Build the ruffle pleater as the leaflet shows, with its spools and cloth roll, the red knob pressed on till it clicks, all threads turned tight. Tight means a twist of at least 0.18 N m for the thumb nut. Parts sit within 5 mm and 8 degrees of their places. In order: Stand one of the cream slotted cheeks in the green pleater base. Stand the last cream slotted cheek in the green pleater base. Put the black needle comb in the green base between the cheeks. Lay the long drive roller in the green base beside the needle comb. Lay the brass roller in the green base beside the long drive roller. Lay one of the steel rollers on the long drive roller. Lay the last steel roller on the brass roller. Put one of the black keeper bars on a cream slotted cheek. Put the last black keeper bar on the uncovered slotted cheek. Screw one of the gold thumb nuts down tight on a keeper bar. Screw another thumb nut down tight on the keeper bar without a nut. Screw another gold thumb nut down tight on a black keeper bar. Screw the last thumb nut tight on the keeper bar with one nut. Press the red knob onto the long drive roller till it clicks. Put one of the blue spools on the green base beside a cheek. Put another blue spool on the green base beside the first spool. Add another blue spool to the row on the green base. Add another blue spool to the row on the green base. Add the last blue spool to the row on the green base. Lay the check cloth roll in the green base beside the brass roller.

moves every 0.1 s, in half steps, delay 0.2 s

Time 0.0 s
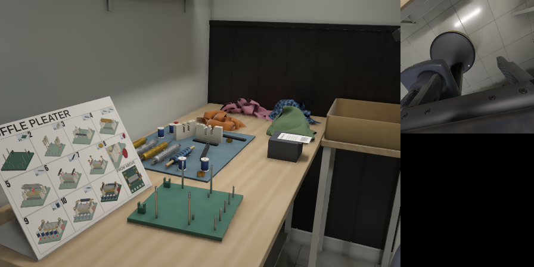C518 R637547471500600500560500580110e627477387

hold
R500496500
R500482500e500482500
R500466500e500464500
R500454500e500456500
R500448500e500458500
R499450502e500458500
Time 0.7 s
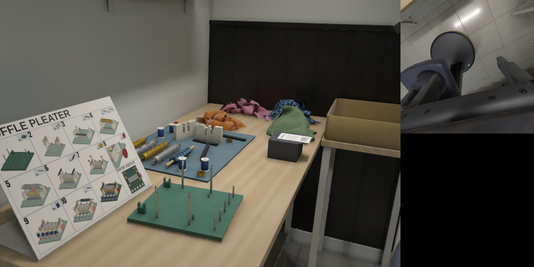C518 R637541471500600500560500580110e627471387

R500458500e500458500
R500458500e500458500
R500460500e500460500
R500464500e499460502
R500478500e501462503
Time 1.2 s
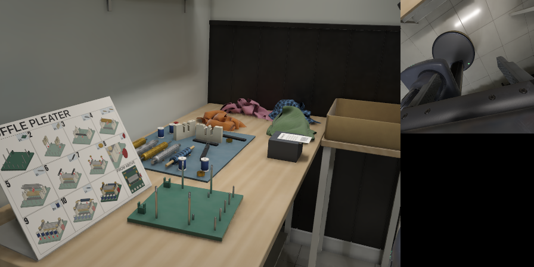C518 R637528471500600500560500580110e627459387

hold
hold
hold
hold
hold
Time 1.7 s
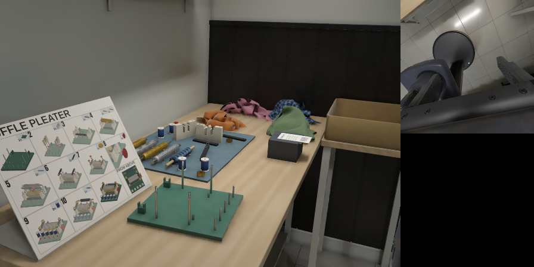C518 R637526471500600500560500580110e627454387

B501499500
B504495502
B510489504
R500500504 B516482506
B521475508
B526469510
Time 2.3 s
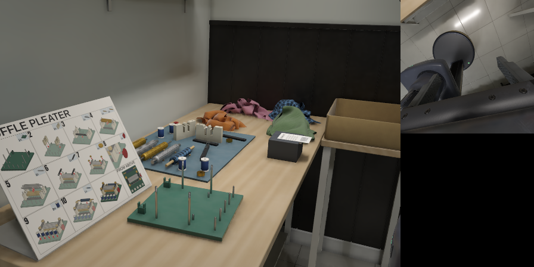C518 R636525475500600500560500580110e627454393

B531465512
R499500504 B535460514
B538456515
B541452516
B543451517
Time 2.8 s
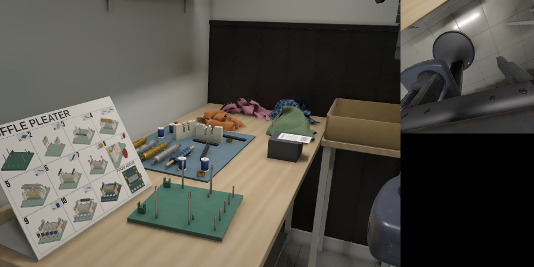C518 R630525500500600500556500583110e624454419

B545449518
B546448518
B546448517
B545449517
B543451517
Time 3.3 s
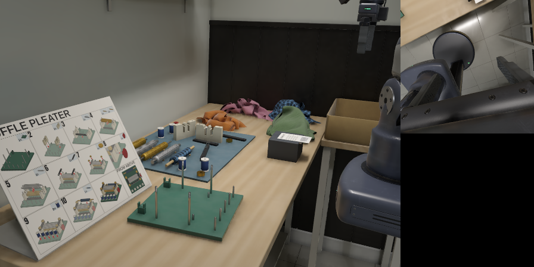C518 R619525536500600500550500586110e619454455

B541453516
B538456515
B534461513
B529466511
B525471510
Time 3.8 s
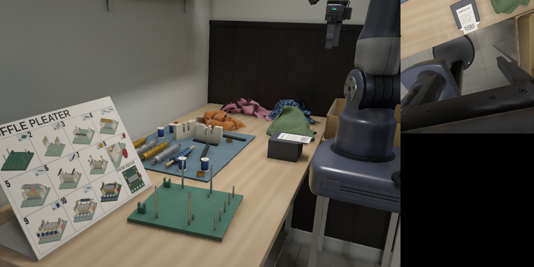C518 R607525568500600500545500589110e612454487

B519478508
B514484506
B508491503
hold
hold
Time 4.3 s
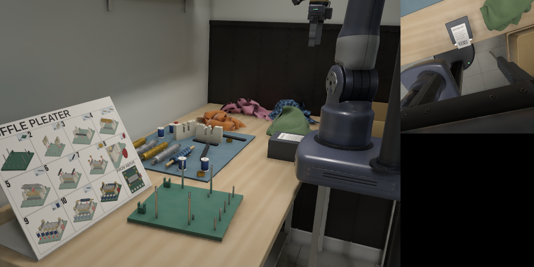C518 R600525584500600500542500591110e608454500

R487512501
R468528511
R442550523
R420568532
R407580536
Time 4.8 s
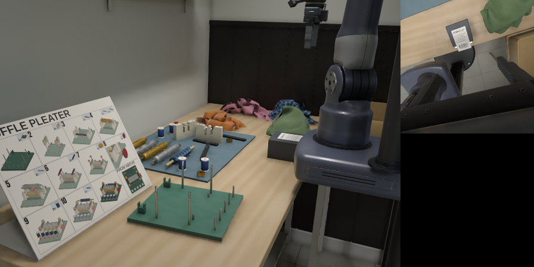C518 R595530586500600500542500591110e608454505

R403584536
R400586537
R400586537
R398586538501498503500
R400586539
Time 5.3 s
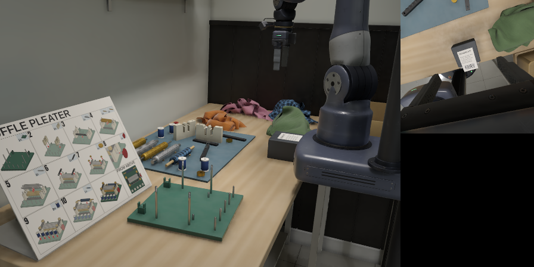C518 R569552595501600499542500591110e598456528

R400586537
R400584537
R400586537
R400586539502500501460
R400586539502498501460
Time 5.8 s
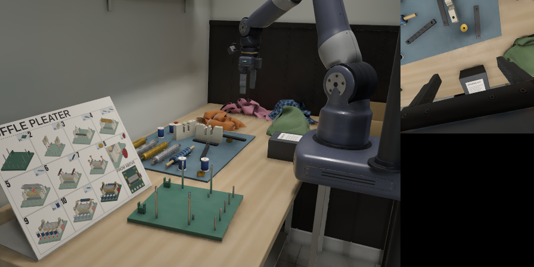C518 R542576605501600499541500591110e579469550

R403584536501498503460
R418576531501500503460
R434568527502500501460
R459556517502500501460
R482544508501500503463
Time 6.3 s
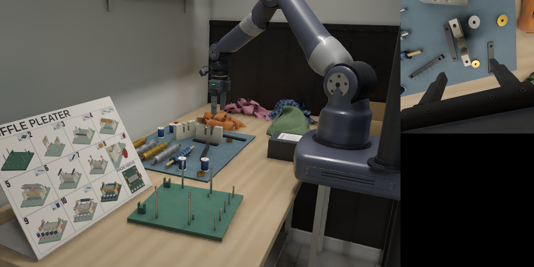C518 R517599614501600500541500591075e560490564

R497522503
hold
hold
hold
hold
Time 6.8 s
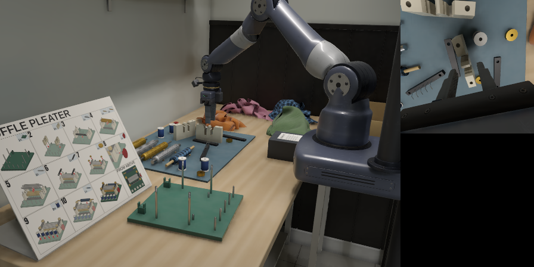C518 R513607616500600500541500591034e557495566

hold
hold
R503496499
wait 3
R500500496
R496504494498500499500
R496510494
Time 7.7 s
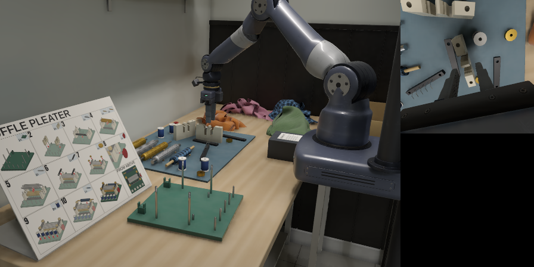C518 R513606616500600500541500591034e557494566

R499518497
R500528500
R502538501
R503536499
R503528499
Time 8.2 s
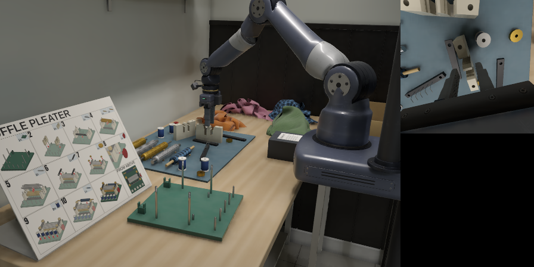C518 R512612615500600499541501591034e555499568

R501520498
R501514498
hold
R502500501
R502498501500500500492
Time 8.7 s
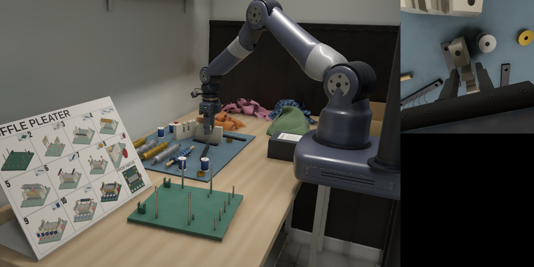C518 R512619615500600499541501591034e554502569

hold
R503498499500500500492
R503498499500500500492
R501498498500500500492
R501498498500500500492
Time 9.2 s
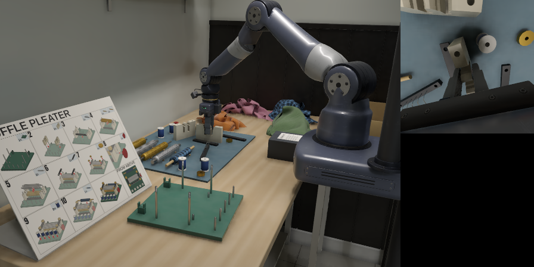C518 R512619615501600499541501591018e554502569

hold
hold
R501480498
R502458494
R500436478
R495426457
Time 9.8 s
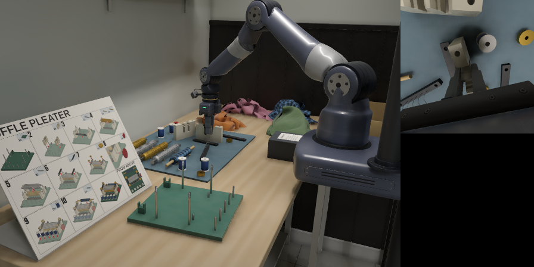C518 R512616615501600499541500591018e555499568

R487436422502498501500
R483456391
R482470373500498500500
R481478369498498499500
R480484366498498499500
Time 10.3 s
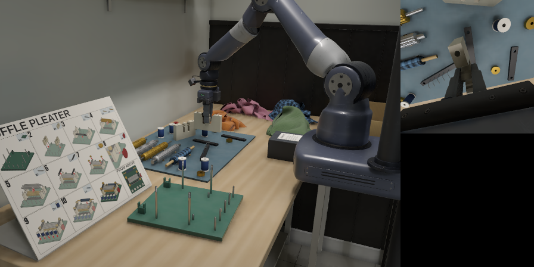C518 R509601596500600500540500592018e556483552

R480484366
R481484369500498500500
R481484369500496500500
R480484371
R480484371497498501500
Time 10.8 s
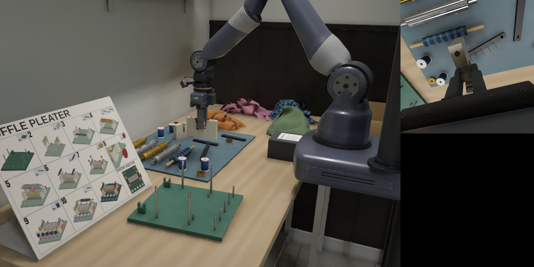C518 R503597559501600501538499593018e554475533

R479484368
R479484368498498499500
R479482368
R479482370499498502500
R477484367499498502500
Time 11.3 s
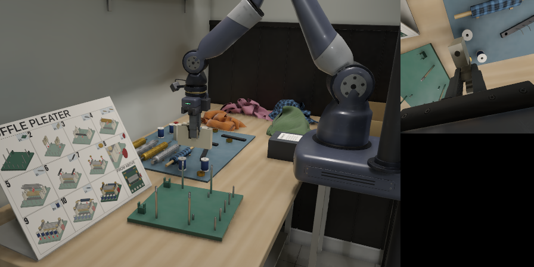C518 R497594523501600500536499593018e554471514

R479484370498498499500
R477484369498498499500
R477484369497498501500
R477484369497498501500
R478486372499498502500
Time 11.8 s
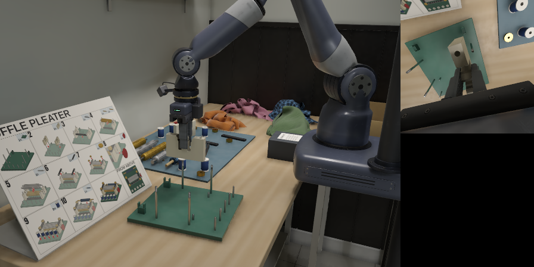C518 R491590486501600500534499594018e552473497

R481492386500498500500
R485500404498498499500
R490516441
R497526475
R498518495
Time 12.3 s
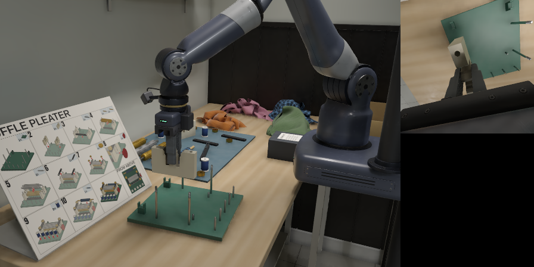C518 R487589456501600500533500595018e549480484

hold
hold
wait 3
R503496503
hold
hold
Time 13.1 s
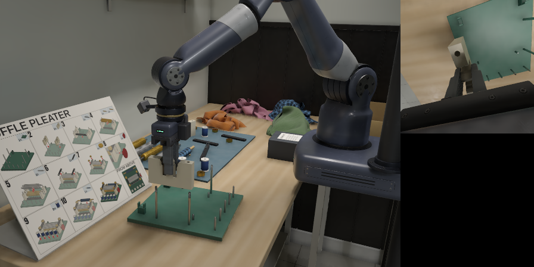C518 R486592454501600500533500595018e547482483

hold
R505504498
R508508495
R508508495
R504506500
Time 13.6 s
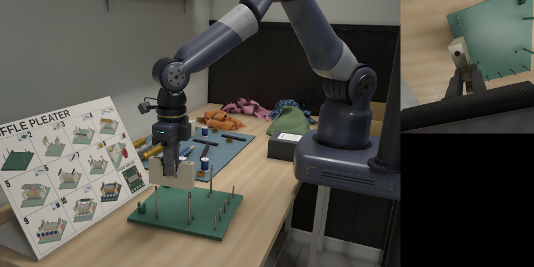C518 R487594454501600500533500595018e547482482

R502508501
R499508502
R502512501
R502518501
R502524501
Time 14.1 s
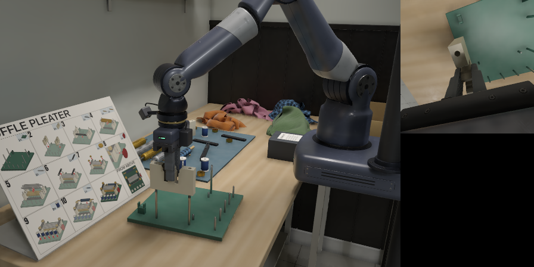C518 R487597453501600500533500595018e546483482

R501528503
R501532503
R502532501
R502532501
R502534501
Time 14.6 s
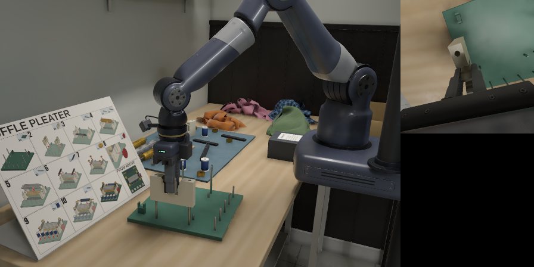C518 R487606453501600500533500595018e543488480

R502532501
R502528501
R502524501
R504520501
R504514501
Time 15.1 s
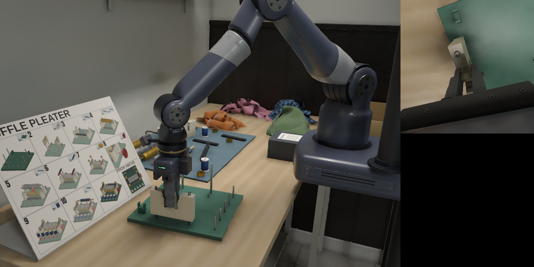C518 R487615453501600500533500595018e539493478

R502508501
hold
hold
hold
R501500503500500500510
hold
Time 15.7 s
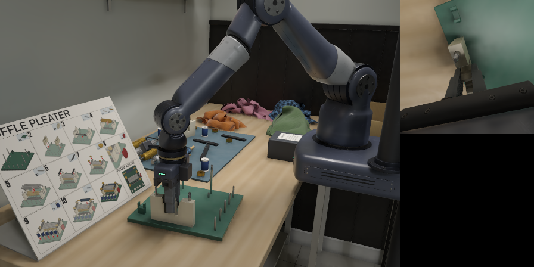C518 R487617453501600500533500595018e538495478

hold
hold
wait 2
R502480501
R503458503
R503434510
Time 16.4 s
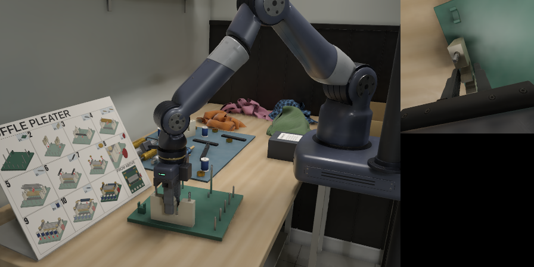C518 R487616453501600500533500595028e538494478

R502420522500502500506
R501420548500514500500
R503434576500528500500
R503460606500538500500
R503488623500544500500
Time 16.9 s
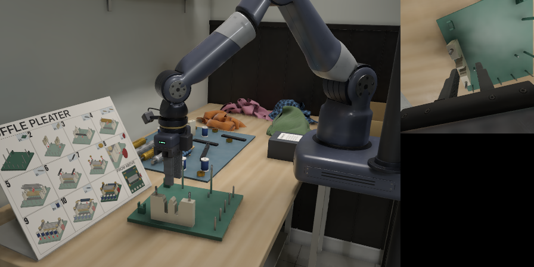C518 R487597464501600499543500590034e546481487

R501502633500546500500
R503504634502546501500
R503504634502546501500
R502504636500546500500
R501504633500546500500
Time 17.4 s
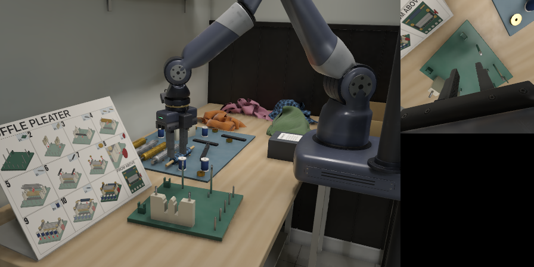C518 R487596499500600499577500564034e547477505

R503506634503544499500
R502506636503544499500
R500504635502546501500
R501504633502546501500
R502504631502544501500
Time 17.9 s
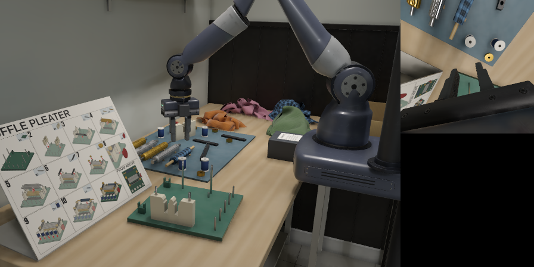C518 R487598536500600499597500526034e546479524

R502504636502546501500
R502504636500546500500
R501506633500544500500
R501506633502546501500
R501504633502546501500
